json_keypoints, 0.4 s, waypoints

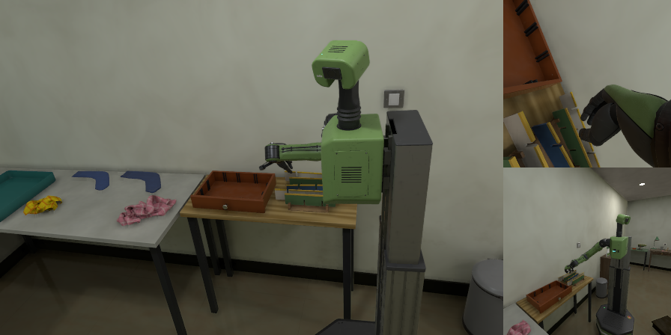R 320 -542 163, -44 -24 -87, 26 -96 13, 14, tips 15 32 124, 23 61 125, 6 61 125, -10 40 66. Base. Camera 65 1045 1068, 24 -85 -48, -97 -20 -12
{"arm": {"points": [373.0, -513.3, 266.7, 315.9, -525.6, 160.5, 324.8, -558.0, 164.9], "thumb": [14.7, 32.2, 123.9], "index": [23.5, 61.1, 125.1], "middle": [6.0, 61.3, 124.9], "ring": [-10.2, 40.0, 66.0]}, "base": [0.0, 0.0, 0.000]}

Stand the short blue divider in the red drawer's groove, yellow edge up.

{"arm": {"points": [295.9, -523.4, 198.3, 229.6, -528.4, 96.9, 232.7, -562.2, 102.4], "thumb": [14.5, 32.2, 123.8], "index": [24.2, 60.8, 125.8], "middle": [5.9, 62.2, 125.3], "ring": [-10.2, 39.9, 65.4]}}
